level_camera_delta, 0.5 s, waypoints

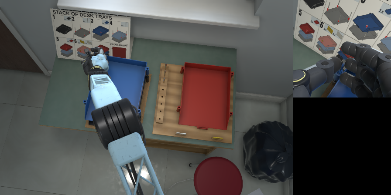R -263 1297 680, -22 63 75, 92 -11 36, 3, tips 0 -13 175, 30 7 176, 0 13 178, -30 7 177. Camera 1522, 0 94 34, 100 0 0

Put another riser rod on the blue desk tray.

R501501499500500500502t500499500i500502500m500501500r500501500
